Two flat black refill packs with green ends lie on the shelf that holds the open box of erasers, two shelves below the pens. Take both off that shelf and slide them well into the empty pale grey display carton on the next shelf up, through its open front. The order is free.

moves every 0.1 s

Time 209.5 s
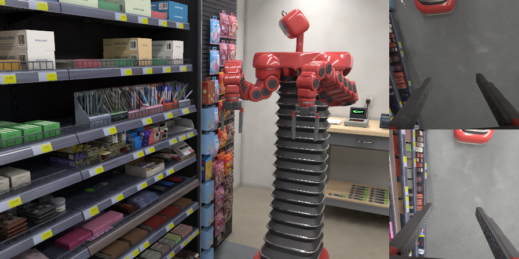C511 R544587667500600500588500452080e551525715 L618588627500600500588500452080e654525659

R501499501 L501499501
hold
R502500500
R503500498499500499500
R506501496498499499500
R508501493496499498500
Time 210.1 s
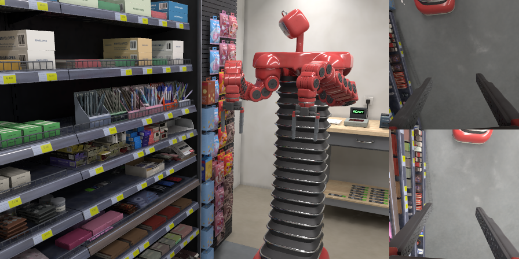C511 R544588666501600499588499453080e552525715 L618588626500600500588500452080e654525659

R511502491495499497500
R513503488494499497500
R515503485494499496500e501513496 Le499499499
R517503482492498495500e501515495 Le498500499
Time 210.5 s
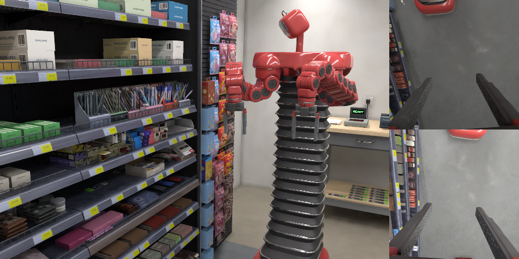C511 R548589662504600493588493454080e552528715 L618588627500600500588500452080e654525659

R520503479491498494500e501517495 Le498500498
R524502477490499493500e502518496 Le497500498
R526500475489499492500e503519496 Le497499498
R528500475488500491500e503521497 Le497500498
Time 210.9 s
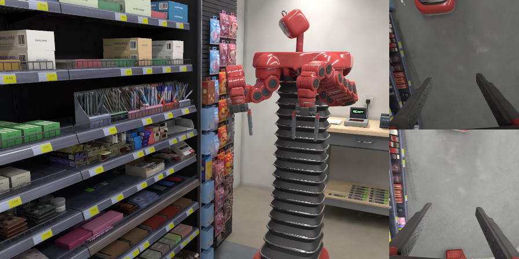C511 R555590654512598483588482457080e552533714 L618588626500600500588500452080e654526659

R529498474486500490500e503524498 Le498500499
R531494472485500489500e504524498 Le498499499
R532492472484501488500e505527499
R533489472484501487500e507528498
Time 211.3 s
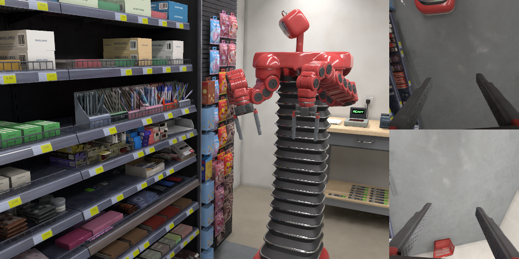C511 R565589645523592468585465460080e554541713 L618588626500600500588500452080e654526659

R533485471483502486500
R532481472482504484500
R530477473481505483500
R527473475481506481500e510533502
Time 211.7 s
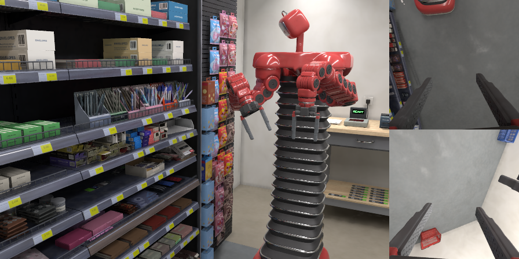C511 R575583636536579451576445466080e556549714 L618588626500600500588500452080e654526659

R522469477481507480500e511534501
R517467479481509478500
R511464481480511477500
R503463485480512476500
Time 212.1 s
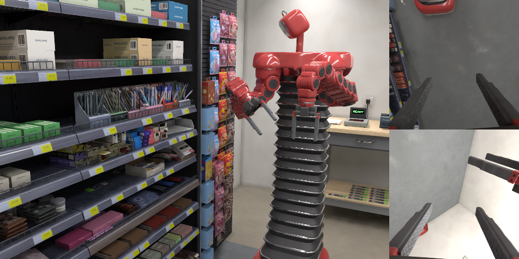C511 R579574629545561435561426472080e560559714 L618588626500600500588500452080e654526659

R495462489481514475500
R487463494481515474500
R477464498482517473500
R467469503482519472500
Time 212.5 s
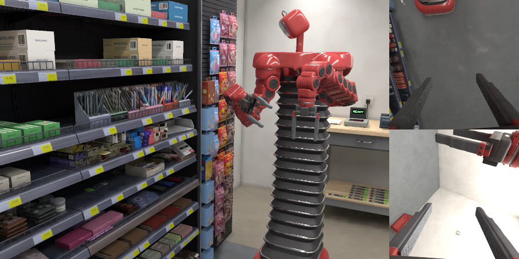C511 R575561626545529416530406483080e565570717 L618588626500600500588500452080e654526659

R457472508483521471500
R447474513482523469500
R433470518480528464500
R421463524475532459500
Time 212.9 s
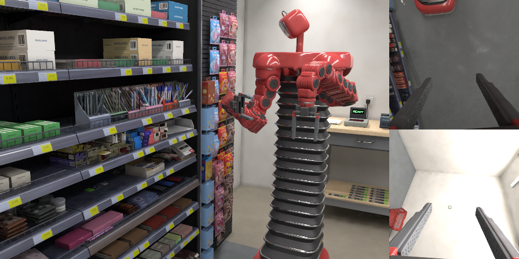C511 R558553630527498404494400500080e572580720 L618588626500600500588500452080e654526659

R416452530471535456500
R420445535468533457500
R427441540466529458500
R434438546464524459500e525506494 Le498499499
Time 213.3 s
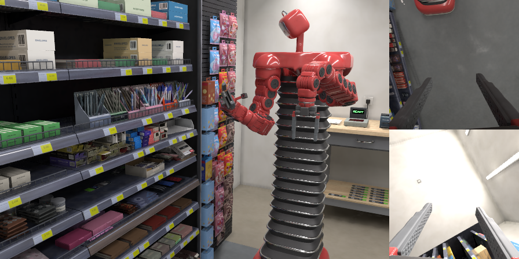C511 R534536640485464408457419539080e582585722 L618588626500600500588500452080e654526659

R438438554460520458500e520503492 Le498498499
R440439564456515458500e514499491 Le498498499
R441443572451510457500e509495491 Le498498499
R443449578447505458500e502492490 Le498498499
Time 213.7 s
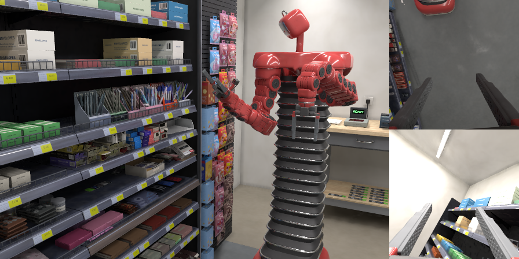C511 R515518659451442435440469574080e587585720 L618588626500600500588500452080e654526659

R444456582443500458500e496490489 Le498499499
R446465583439496460500
R450475582436493463500
R453487578434492466500
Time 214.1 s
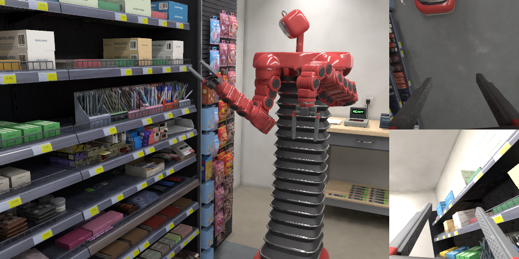C511 R498508684426439472439543566080e586580717 L618588626500600500588500452080e654526659

R456500571434491468500
R460510562434491470500
R464521553436491471500
R469529543437492473500
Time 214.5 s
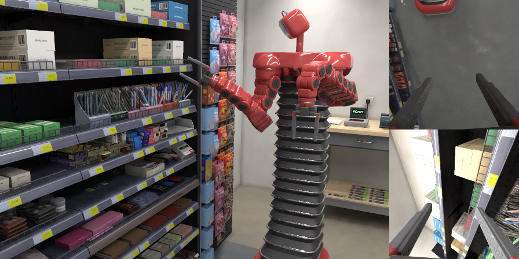C511 R485511704410456502457589512080e582575715 L618588626500600500588500452080e654526659

R474534533440493475500
R479539524442495477500
R483541517445497478500
R488542510448499478500
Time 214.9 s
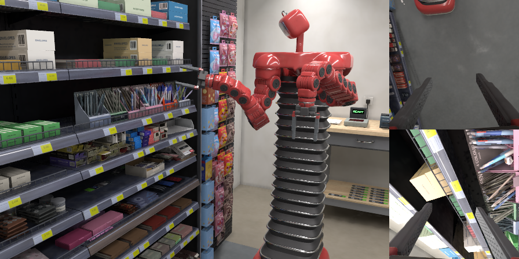C511 R478524712402485515480586453080e578570713 L618588626500600500588500452080e654526659

R493543505452500479500
R498541500455502480500
R502540497459503480500e492479498
R505538495463504481500
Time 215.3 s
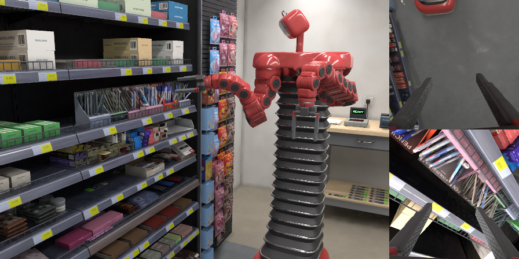C511 R477538712402514517494557418080e576565711 L618588626500600500588500452080e654526659

R508534494466505482500
R510531492469505483500
R511528491473506484500
R512526490476506485500
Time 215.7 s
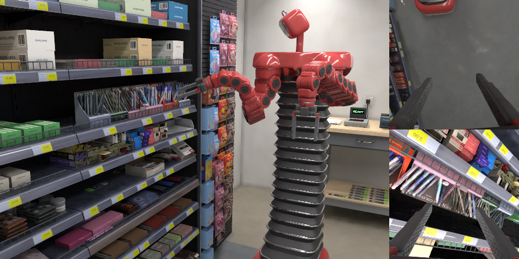C511 R480548709408536514496528404080e574560711 L618588626500600500588500452080e654526659

R513523491479506486500
R513520493482505487500
R512516494485505489500
R512514495487505490500
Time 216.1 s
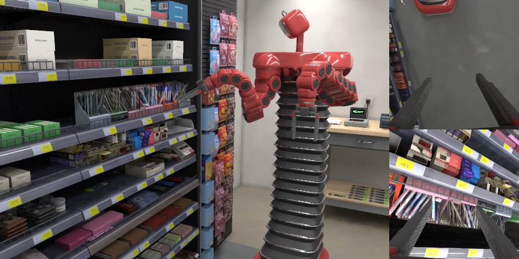C511 R483554707414550511492509401080e573557710 L618588626500600500588500452080e654526659

R510510495490504492500
R509508496492503493500
R506506498494502495500
R504503499
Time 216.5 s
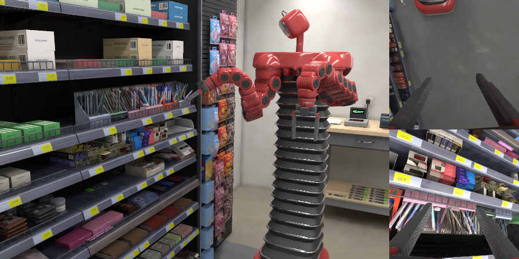C511 R486557705418557509489501401080e572555710 L618588626500600500588500452080e654526659

hold
hold
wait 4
R501498503
hold
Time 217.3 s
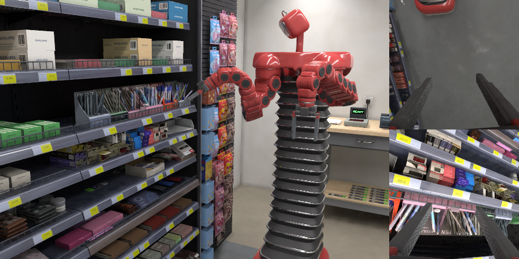C511 R486557705419557509489500401080e572555710 L618588626500600500588500452080e654526659

hold
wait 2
R501500501 L500500502
R501503501e499504501 L500503502e498503499
R501508501e499508501 L501508501e498508499
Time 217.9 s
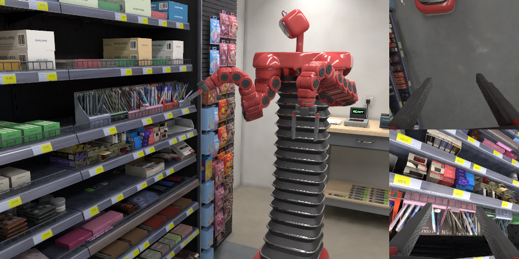C511 R486557705419557509489500401080e572555710 L618588627500600500588500452080e654526659

R501513501e498514501 L501514501e498514499
R501519501e497521500 L501519501e498519499
R501525501e497527500 L500525501e498525499
R500530502e498531500 L500529501e498530499
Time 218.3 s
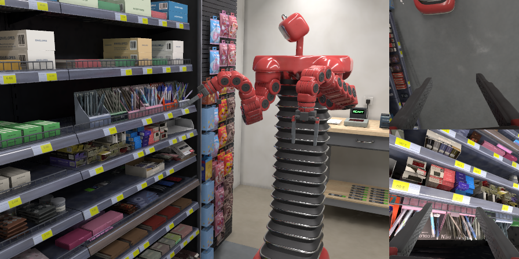C511 R486563705419557509489500401080e572561710 L618594627500600500588500452080e654531659

R500534502e500534500 L500534501e499533499
R500532502e500533499 L501533502e499531500
R501530501e500531499 L501531501e499529500
R501528501e499530499 L501528501e499528499
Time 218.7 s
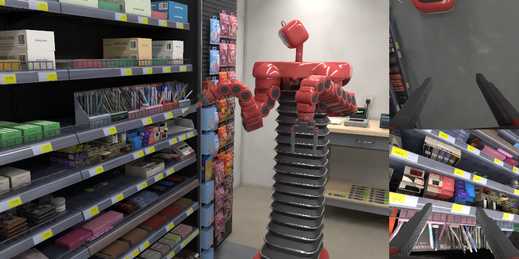C511 R486574705419557509489500401080e573571710 L618604627500600500588500452080e654541659

R501526501e498528500 L501526501e499527499
R501527501e498529500 L501526501e498527499
R500528501e497530500 L501527501e498528499
R500531501e498532499 L501530501e498531499
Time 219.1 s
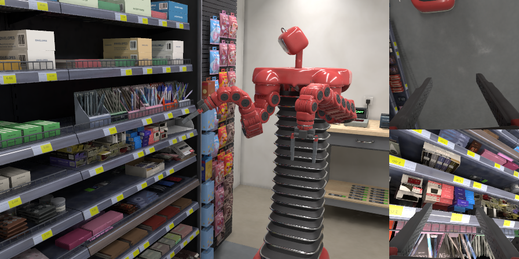C511 R486583705419557509489500401080e573580710 L618613627500600500588500452080e654550659

R500528501e498530499 L501528501e498529499
R501527501e498528499 L501527501e498527499
R501527501e499528500 L501527501e499527499
R501525502e498527500 L500525502e498526499
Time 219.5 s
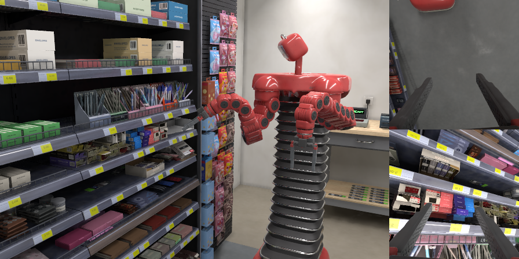C511 R486592705419557509489500401080e573589710 L618622626500600500588500452080e654559659

R501526502e498528500 L500526501e498527499
R501527501e498529499 L500527501e498528499
R501527501e498529499 L501528501e498528499
R500528501e498530499 L501528501e499528499
